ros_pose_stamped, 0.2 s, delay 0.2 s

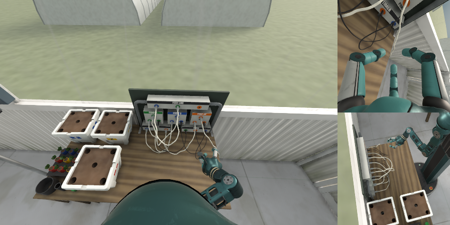R 367 -289 955, 74 -38 -55, -20 -91 36, 45, tips 0 -31 152, 27 15 152, -27 15 153. Base. Camera 108 -8 1648, 67 -7 -74, -10 -100 0
pose: {position: {x: 0.3673, y: -0.2887, z: 0.9549}, orientation: {x: 0.880, y: -0.013, z: 0.425, w: 0.210}}
gripper: {position: 0.0450}
thumb: {thumb_x: 0.0000, thumb_y: -0.0308, thumb_z: 0.1521}
index: {index_x: 0.0268, index_y: 0.0155, index_z: 0.1523}
middle: {middle_x: -0.0266, middle_y: 0.0153, middle_z: 0.1526}
base: {forward: 0.0000, left: 0.0000, turn_left: 0.000}

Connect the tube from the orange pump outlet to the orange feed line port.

pose: {position: {x: 0.3673, y: -0.2889, z: 0.9182}, orientation: {x: 0.880, y: -0.013, z: 0.425, w: 0.211}}
gripper: {position: 0.0447}
thumb: {thumb_x: 0.0000, thumb_y: -0.0310, thumb_z: 0.1521}
index: {index_x: 0.0266, index_y: 0.0152, index_z: 0.1522}
middle: {middle_x: -0.0268, middle_y: 0.0153, middle_z: 0.1525}
